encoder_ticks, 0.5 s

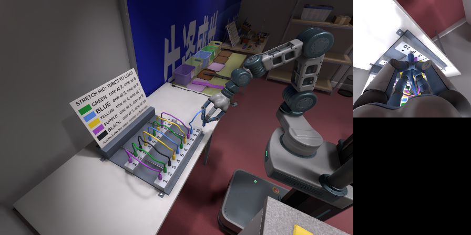R joints 66 -91 8 122 -11 20 -58, 501 94 949, 37 38 -85, -7 92 38, 2, tips 0 -9 157, 8 0 159, 0 12 159, -13 0 159. Torso joints 558. Base. Camera 326 731 1515, 37 -66 -66, -87 -49 1
2795,1013,2135,3436,1921,2273,1388,2,0,-9,157,8,0,159,0,12,159,-13,0,159,558,0,0,2048

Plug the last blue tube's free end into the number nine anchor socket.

2629,1263,2356,3097,1865,2408,1363,0,0,11,145,-22,0,136,0,-21,136,19,0,137,559,0,0,2048
